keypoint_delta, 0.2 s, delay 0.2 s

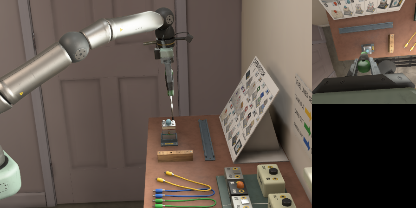R 19 593 1847, 5 100 3, -2 3 -100, 32. Base. Camera 845, -2 35 94, 100 5 0

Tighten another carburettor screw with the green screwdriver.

R501505498532499480466501521
